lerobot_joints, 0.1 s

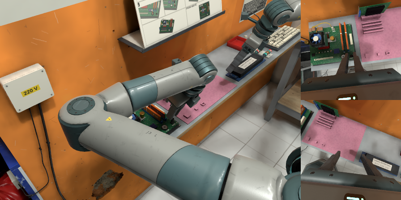R joints 108 73 -104 135 -102 74 50, 514 -340 975, 38 8 -92, 24 -97 1, 86. L joints 86 20 -90 124 -115 96 103, 529 17 915, 37 0 -93, 0 -100 0, 19. Torso joints 665. Base. Camera 122 486 1533, 56 -50 -66, -68 -73 -2
{"right_j1.pos": 108.0, "right_j2.pos": 72.5, "right_j3.pos": -104.2, "right_j4.pos": 134.6, "right_j5.pos": -101.8, "right_j6.pos": 73.7, "right_j7.pos": 50.3, "right_grip.pos": 67, "left_j1.pos": 86.0, "left_j2.pos": 19.7, "left_j3.pos": -89.7, "left_j4.pos": 124.2, "left_j5.pos": -114.9, "left_j6.pos": 96.2, "left_j7.pos": 103.0, "left_grip.pos": 15, "t1.pos": 665.4, "forward.pos": 0.0, "left.pos": 0.0, "turn_left.pos": 0.0}

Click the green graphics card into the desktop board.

{"right_j1.pos": 103.5, "right_j2.pos": 65.0, "right_j3.pos": -104.4, "right_j4.pos": 135.3, "right_j5.pos": -113.6, "right_j6.pos": 71.1, "right_j7.pos": 63.8, "right_grip.pos": 67, "left_j1.pos": 87.9, "left_j2.pos": 26.9, "left_j3.pos": -88.8, "left_j4.pos": 128.2, "left_j5.pos": -113.2, "left_j6.pos": 94.5, "left_j7.pos": 98.6, "left_grip.pos": 15, "t1.pos": 667.0, "forward.pos": 0.0, "left.pos": 0.0, "turn_left.pos": 0.0}
